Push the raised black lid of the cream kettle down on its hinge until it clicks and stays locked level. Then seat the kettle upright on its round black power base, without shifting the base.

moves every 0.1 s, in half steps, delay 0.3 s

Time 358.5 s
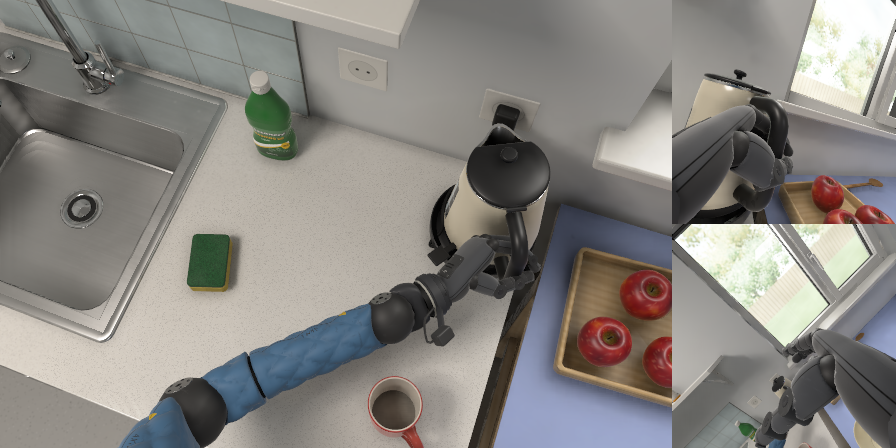C567 R543639202450516585586501551096t517487622i529606624m506607625r482607621e549687093 L556741327591541494476541412000t517458620i524443622m506447621r486442621e436731275

hold
L497490497511500503500
hold
hold
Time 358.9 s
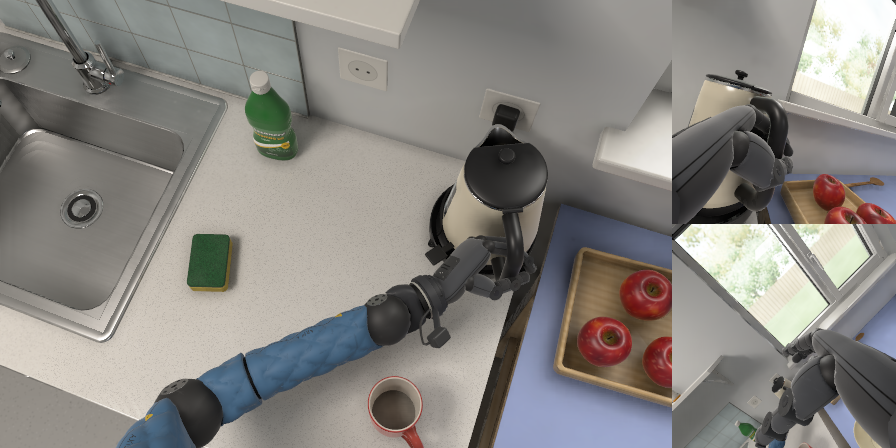C567 R543639202450516585586501551096t517487622i529606624m506607625r482607621e549687093 L555741327591542495476541412000t517458620i524443622m506447621r486442621e435732275

L494490494
L491494492
L489498493
L492500494
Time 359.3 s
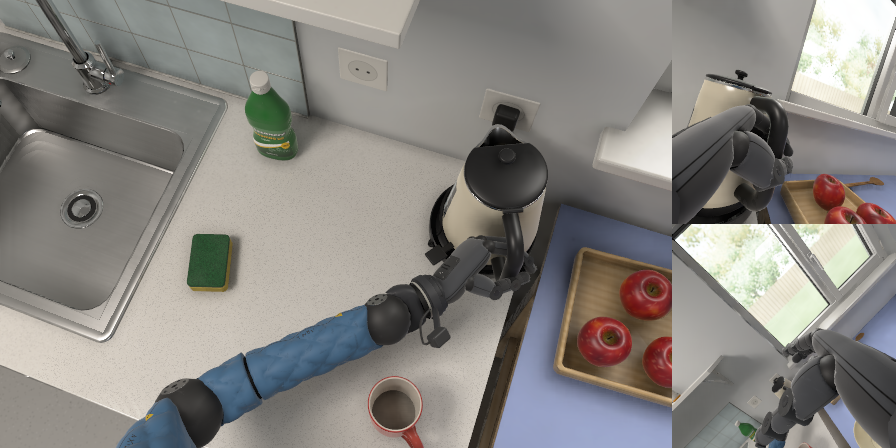C567 R543639202450516585586501551096t517487622i529606623m506607625r482607621e549687093 L555741327591542495476541412000t517458620i524443622m506447621r486442621e435732275

L494500496
L495500497
hold
hold
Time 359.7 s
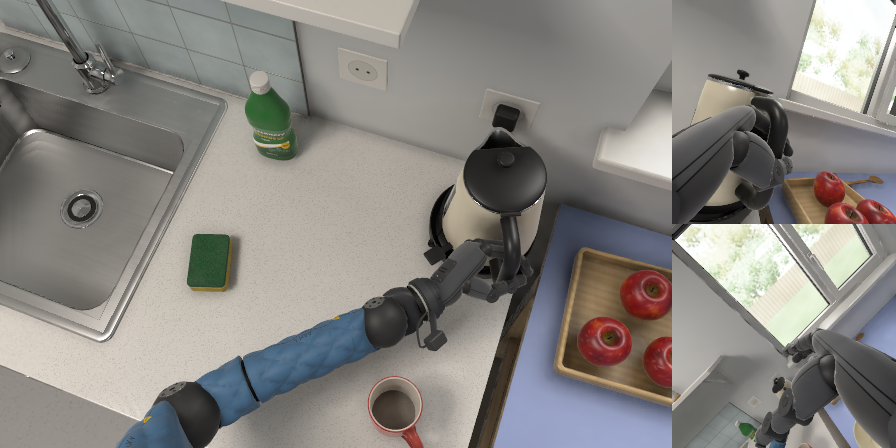C567 R543639202450516585586501551096t517487622i529606624m506607625r482607621e549687093 L554742326591542495476542412000t517458619i524443622m506447621r486442621e434733274

L496494499
hold
hold
L496494499509494501500
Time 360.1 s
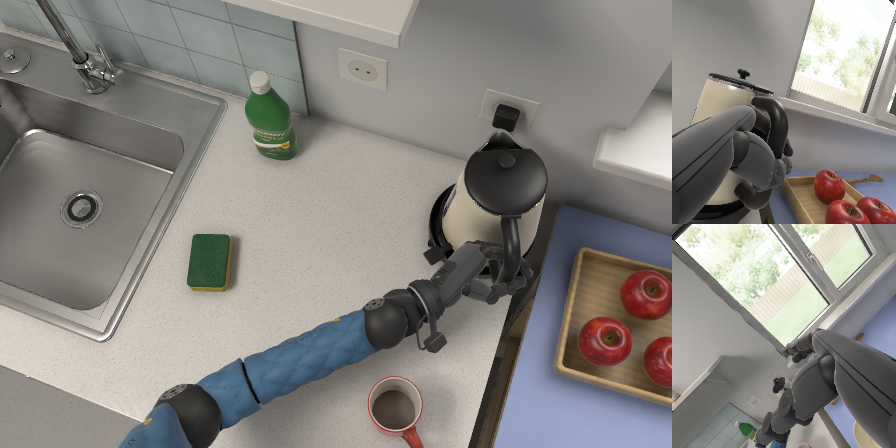C567 R543639202450516585586501551096t517487622i529606623m506607625r482607621e549687093 L554743326591542495475542413000t516458619i524443622m506447621r486442621e434733274

L497496499509490501500
L497496497511488501500
L497496499511486501500
L497494499509486501500e524516469
